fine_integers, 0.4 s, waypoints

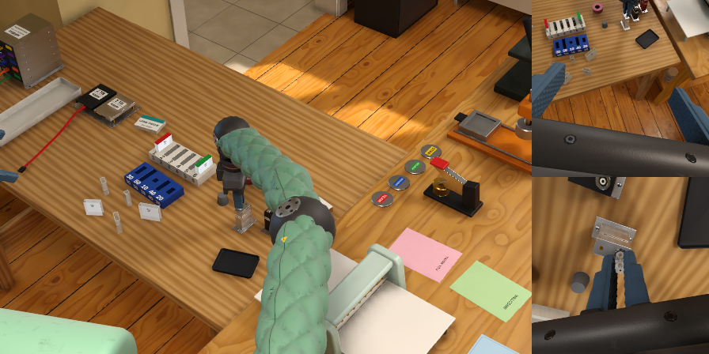R 1070 -146 72, 0 0 -100, -99 12 0, 9. L 845 288 436, 39 -66 -64, -91 -39 -15, 110. Camera -463 -304 1571, 73 4 -68, 1 -100 -5
106956,-14561,7201,20868,-23430,13,902,84468,28796,43636,20949,-14880,11048,11000

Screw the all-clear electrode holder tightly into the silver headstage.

106963,-14576,7263,18865,-25045,-28,705,84452,28770,43645,20960,-14883,11052,11000
